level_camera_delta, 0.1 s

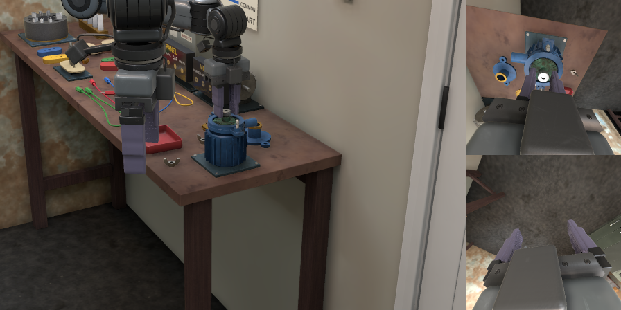R -119 448 980, 0 100 0, -8 0 -100, 94. L -5 665 1681, 0 100 0, -88 0 -47, 30. Base. Camera 1622, 1 42 91, 100 -1 0

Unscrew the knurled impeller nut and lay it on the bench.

R500500500 L499500499500555500500 B500500500
